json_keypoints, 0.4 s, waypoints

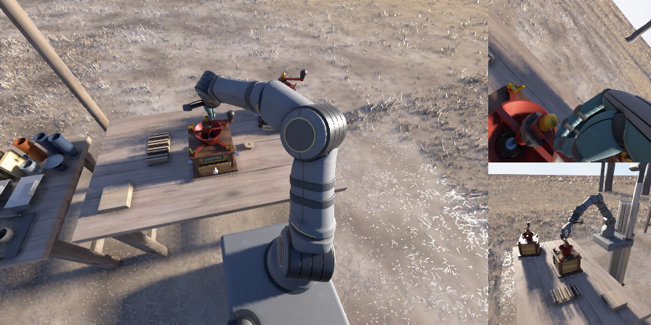R 582 156 1051, 0 0 -100, 100 0 0, 0, tips 13 34 104, 18 43 103, 3 44 104. Base. Head -11 54. Camera 11 144 1524, 57 -12 -81, -20 -98 0
{"arm": {"points": [581.4, 156.4, 1171.2, 571.6, 156.3, 1051.2, 591.6, 156.3, 1051.3], "thumb": [13.5, 33.7, 103.9], "index": [18.0, 42.6, 103.3], "middle": [3.4, 44.2, 103.9]}, "base": [0.0, 0.0, 0.000], "head": [-0.200, 0.948]}

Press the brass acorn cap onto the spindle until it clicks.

{"arm": {"points": [583.0, 159.9, 1173.2, 573.1, 159.7, 1053.1, 593.1, 159.7, 1053.2], "thumb": [14.3, 36.0, 103.2], "index": [17.4, 40.9, 102.4], "middle": [3.3, 44.8, 104.4]}, "base": [-0.1, 0.0, 0.000], "head": [-0.200, 0.945]}
